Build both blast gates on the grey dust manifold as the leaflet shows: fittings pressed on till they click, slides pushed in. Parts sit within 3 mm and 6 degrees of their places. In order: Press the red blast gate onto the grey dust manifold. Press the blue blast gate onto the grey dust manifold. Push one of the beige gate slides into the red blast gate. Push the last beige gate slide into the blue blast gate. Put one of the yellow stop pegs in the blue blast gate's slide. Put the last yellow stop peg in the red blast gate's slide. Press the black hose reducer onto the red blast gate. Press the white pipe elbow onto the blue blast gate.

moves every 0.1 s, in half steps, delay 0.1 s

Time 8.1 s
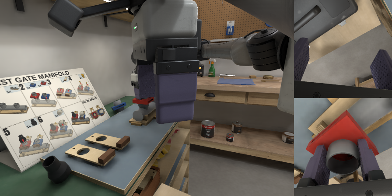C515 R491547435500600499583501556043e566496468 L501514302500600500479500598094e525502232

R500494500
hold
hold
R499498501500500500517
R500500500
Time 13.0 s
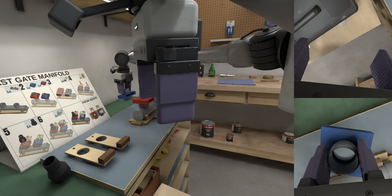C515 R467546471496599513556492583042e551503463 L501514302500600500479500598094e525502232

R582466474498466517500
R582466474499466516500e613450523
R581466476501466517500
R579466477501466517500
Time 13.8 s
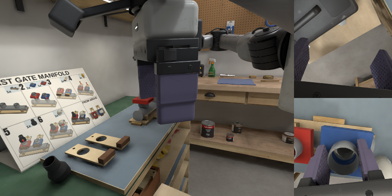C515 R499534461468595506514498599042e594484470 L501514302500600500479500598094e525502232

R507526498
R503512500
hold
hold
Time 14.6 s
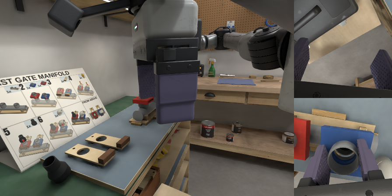C515 R502539460466594505513500599042e597483470 L501514302500600500479500598094e525502232

R500522500
R500524500500502500500
R500526500500502500500
R500522500
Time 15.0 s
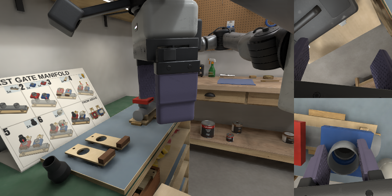C515 R502544460466594505515500599042e597483470 L501514302500600500479500598094e525502232

R500512500
R500510500
R500504500
R500496500e504508501
hold
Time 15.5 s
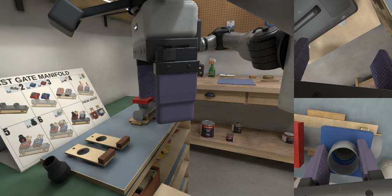C515 R502545460466594505515500599042e597483470 L501514302500600500479500598094e525502232

hold
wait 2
R500498500500500500518
R499500501
hold
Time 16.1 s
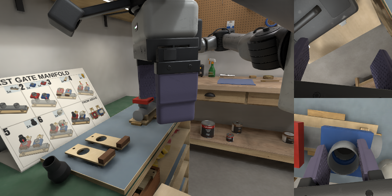C515 R502545460466594505515500599042e597484470 L501514302500600500479500598094e525502232

hold
hold
R501498501
R503486500
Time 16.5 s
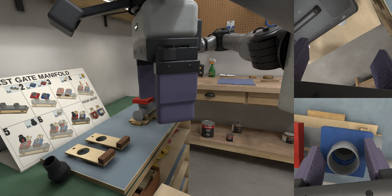C515 R502545460466594505515500599060e597484470 L501514302500600500479500598094e525502232

R500468500
R500450500
R500440500
R500446500
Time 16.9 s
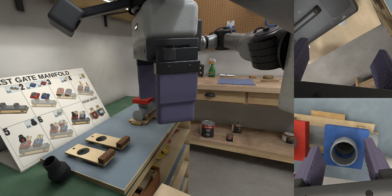C515 R502537460466594505515500599060e598483470 L501514302500600500479500598094e525502232

R499458499
R500476500
R500492500
hold
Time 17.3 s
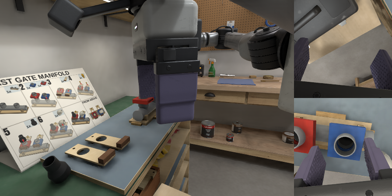C515 R502530460466594505515500599060e599483470 L501514302500600500479500598094e525502232

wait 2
B500500499
B498497492
B493491480
B487483464
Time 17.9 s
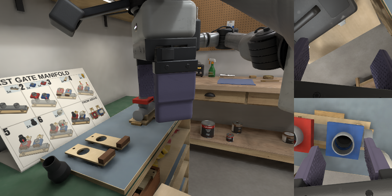C515 R504530462466594506516500599060e600483470 L501513304500600500481500598094e524502233

B483476450
B479470439
B477465431
B478461426
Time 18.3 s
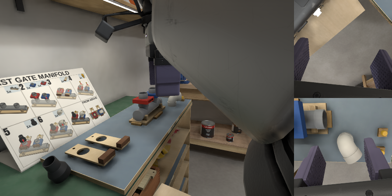C515 R532530489467594511531500595060e624483480 L505513333500600500496500600094e518502255

B480459423
B482459424
B485460429
B489464437
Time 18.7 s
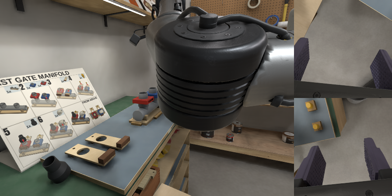C515 R576530521470594518551500586060e664483492 L516514374500600500518500598094e512502296

B492470447
B495477459
B498485474
B499494488
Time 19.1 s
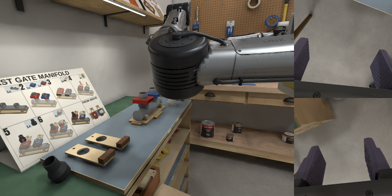C515 R606530537473594522563500578060e692483496 L526514401500600500531500595094e511502326

hold
hold
hold
hold
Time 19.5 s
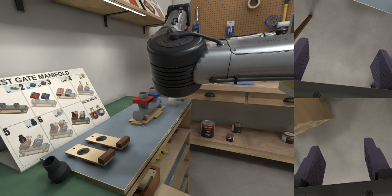C515 R608530537473594522564500577060e696483496 L526514402500600500532500595094e511502330

hold
hold
hold
hold
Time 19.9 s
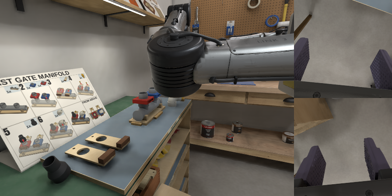C515 R608530538473594522564500577060e696483496 L526514402500600500532500595094e511502330

R484510488497498497476 L489510488500500503480e496492480
R465522474497496495500 L476524473502502504500e490484448
R439538457495492490500 L455538454503504508500e487470419
R426546448492490488500 L444548442505504510500e490466403
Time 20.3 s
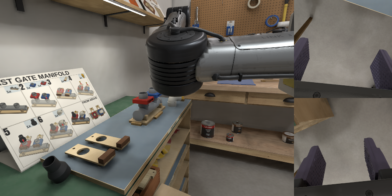C515 R603533535475595520562499578060e693483498 L523517399498600501533500594094e510500325

R417550442491488486500 L438552437505504510500e496466397
R415552442491490486500 L437556436505504510500e500490406
R414554440491490486500e406556542 L437556433505504512500e505516413
R414550440491488486500 L437556433505504512500e509528414
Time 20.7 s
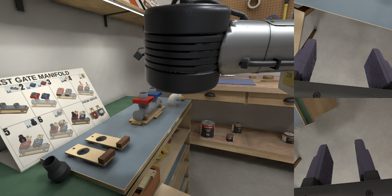C515 R586543523483598512556499583036e678490508 L510528386491599504536500593074e509495306

R417552440491488486500 L437558433505504512500
R416550441491490486500 L437556436505504512500
R417552442492490485500 L437558436506504511500
R422548444491488486500 L438556434505504510500e523542429
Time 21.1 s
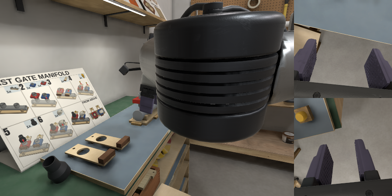C515 R569554510493600505549500587036e656501514 L497540372482598508539499592074e512501289

R435540453494490489500 L437556433503504511500e525536433
R453530466495494493500 L438556434505504512500
R475514483 L438554437505504512500
R491504495499500499500 L441554440503504511500
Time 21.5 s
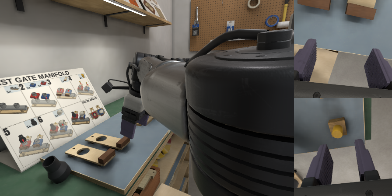C515 R557562501500600500544500590036e638511514 L484552358475596512542499591074e516508275

R500500500 L455544452503504508500
L467530465503502508500
L482514481
hold
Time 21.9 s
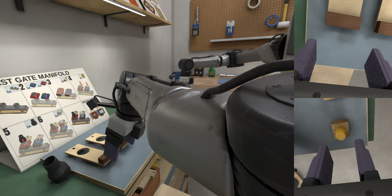C515 R556562501500600500544500590036e637512514 L475560349469594515544500590074e521512267

L500500500
hold
L499502501
L490508505
L481518510
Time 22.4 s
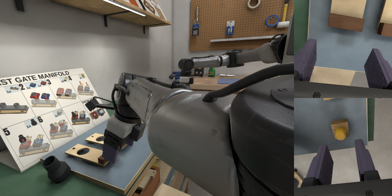C515 R556562501500600500544500590036e637512514 L475560349469594515544500590074e521512267

L472528513
L471534514
L477534511
L484532509501500499460
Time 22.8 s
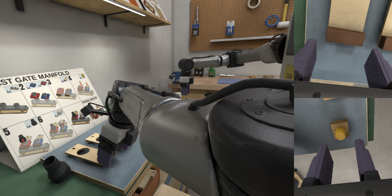C515 R556562501500600500544500590036e637512514 L470565351469594515544500590074e520515271

L490522505500500500460
L495512503500500500460e497498506
L499504501500500500460
L499502499500500500460
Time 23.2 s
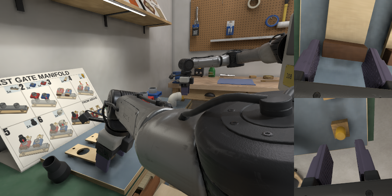C515 R556562501500600500544500590036e637512514 L468570352470594515544500590060e519517273

L500500500500500500460
L501500499500500500490
L500500500500500500490
L500498500500500500490
L500480500
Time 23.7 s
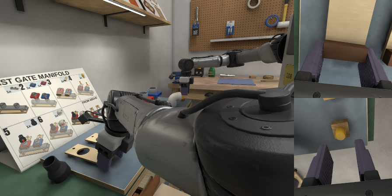C515 R556562501500600500544500590036e637512514 L468570352470594515544500590053e519517273

L506458503
L523448510
L546452520
L573460533
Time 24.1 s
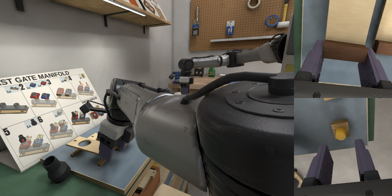C515 R556562501500600500544500590036e637512514 L471562354469594515544500590053e519514272

L590466540
L599470545
L599472545e487488526
L600472547
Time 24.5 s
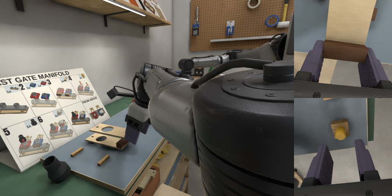C515 R556562501500600500544500590036e637512514 L489555362469594515544500590053e518512274

L602472548
L601478555
L594486563
L588494573
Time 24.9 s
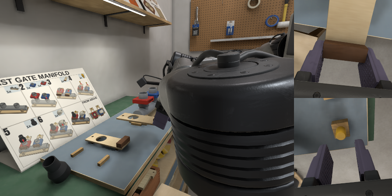C515 R556562501500600500544500590036e637512514 L510550372469594515544500590053e514511282

L580498582
L576500586e487506614
L574500588e494502621
L574500588
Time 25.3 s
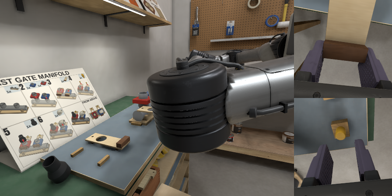C515 R556562501500600500544500590036e637512514 L526550389469594515544500590053e511513303

L571500585
L560500577
L541500566
L509500551
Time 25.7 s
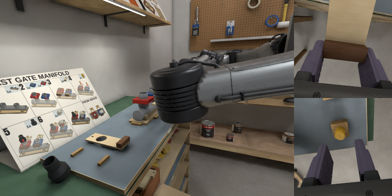C515 R556562501500600500544500590036e637512514 L540550406470594515544500590053e512515327

L481500536
L477498520
hold
hold
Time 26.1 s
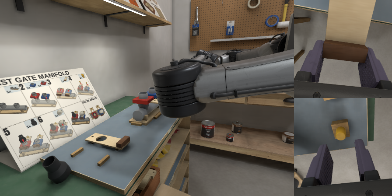C515 R556562501500600500544500590036e637512514 L537550413470594515544500590053e514515334

hold
L495500503
L489500509
L485500511
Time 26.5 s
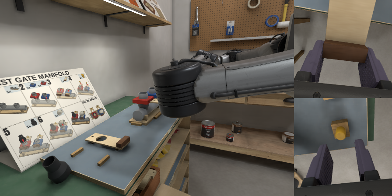C515 R556562501500600500544500590036e637512514 L537550413470594515544500590053e513515334

L484500509
L486500506
hold
hold
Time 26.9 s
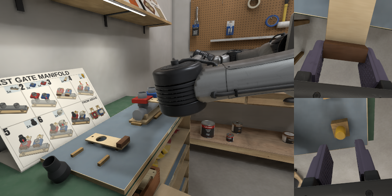C515 R557562501500600500544500590036e637512514 L535549415469594516544499590053e514514334

hold
hold
L504502496
L511502494
L515500492e499496499
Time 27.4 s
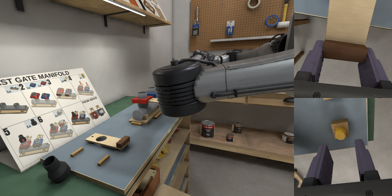C515 R556562501500600500544500590036e637512514 L535550414470594515544500590053e514514334

L514498494
L508500494
hold
hold
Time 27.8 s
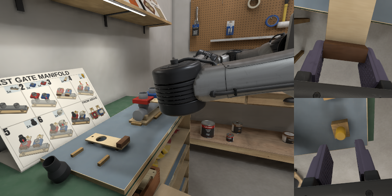C515 R556562501500600500544500590036e637512514 L537550413470594515544500590053e513514334

hold
L495500503
L489502506
L484502509
L482500508
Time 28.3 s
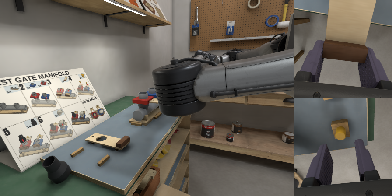C515 R556562501500600500544500590036e637512514 L536550414470594515544500590053e513514334

L488498505
L492500503
hold
hold
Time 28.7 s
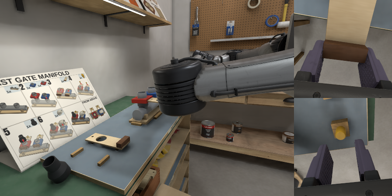C515 R556562501500600500544500590036e637512514 L534550414469594516544499590053e513514334

hold
L504502498
L510502495
L514500494
L515498492
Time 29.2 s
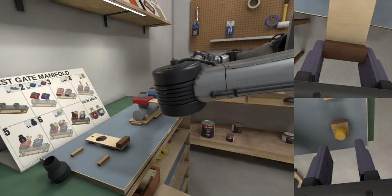C515 R556562501500600500544500590036e637512514 L535550414470594515544500590053e513514334

L511500494
L504500498
hold
hold
L499500501
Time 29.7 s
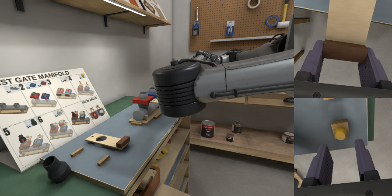C515 R556562501500600500544500590036e637512514 L537550413470594515544500590053e514515334

L496500502
L488498505
L482498508
hold
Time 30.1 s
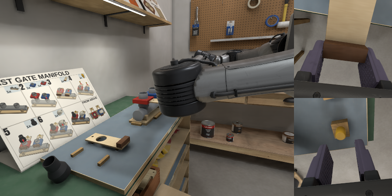C515 R556562501500600500544500590036e637512514 L536550414470594515544500590053e513514334

hold
L500500500
hold
L496500502
L481500510
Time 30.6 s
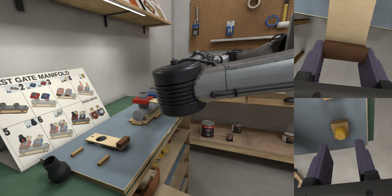C515 R556562501500600500544500590036e637512514 L535550414470594515544500590053e513514334

L461498519
L442498529
L428498535e501486511
L420500539e501482514
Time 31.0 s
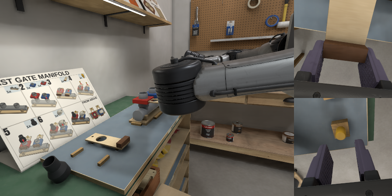C515 R556562501500600500544500590036e637512514 L526550419470594515544500590053e513514334

L420498539500502500500
L428498535
L441498530
L457500521
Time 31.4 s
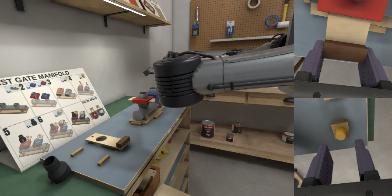C515 R556562501500600500544500590036e637512514 L510550426471594515545500590053e514511338

L471500514500500500517
L485500508
hold
hold
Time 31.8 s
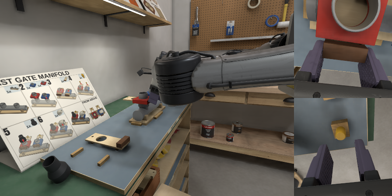C515 R556562501500600500544500590036e637512514 L505550429471595515545500590053e515510340

hold
hold
hold
hold
L515488492
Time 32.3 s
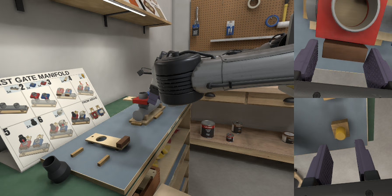C515 R556562501500600500544500590036e637512514 L505550429471594515545500590070e515510340

L527476481
L528472466
L517482451500500500504
L494498435
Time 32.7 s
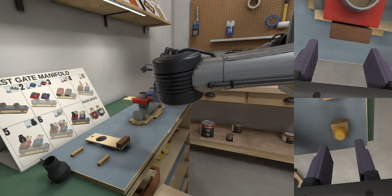C515 R556562501500600500544500590036e637512514 L509545424470594515545500590070e514509337

L473516422e484504424
L458526412499498501500
L454530405
L452530404
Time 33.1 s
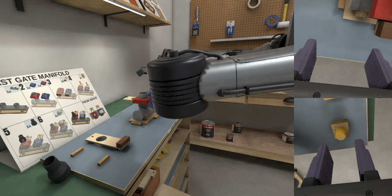C515 R556562501500600500544500590036e637512514 L504548407469594515544500590074e510510322

L452528404500500500500
L452528404e507508399
L451530402e512504403
L452528404e516504407
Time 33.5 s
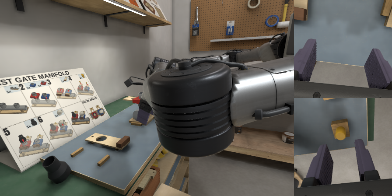C515 R556562501500600500544500590036e637512514 L494555387469594515544500590074e511513301

L455526409e519506415
L466522427501498501500e519506431
L474516448e514504454
L487508472e507500477
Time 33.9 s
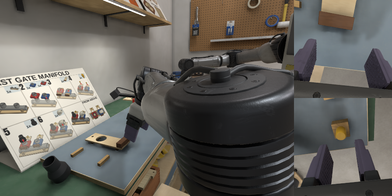C515 R556562501500600500544500590036e637512514 L485560370469594515544500590074e514514284

L495502490
L500500500
hold
L497502500
L490508505
